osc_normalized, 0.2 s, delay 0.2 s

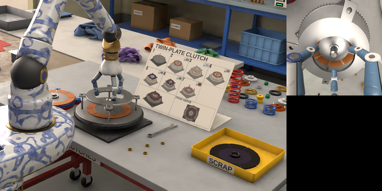R 492 69 129, -1 -1 -100, 51 -86 0, 87, tips 0 -52 147, 43 25 147, -44 26 147. Base. Camera -734 -1134 822, 71 60 -37, 66 -75 6

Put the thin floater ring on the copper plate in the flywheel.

[0.002, 0.000, -0.028, 0.000, 0.000, 0.000, -1.00, 0.000, 0.000, 0.000, 0.000, 0.000, 0.000, 0.000, 0.000, 0.000, 0.000, 0.000, 0.000]
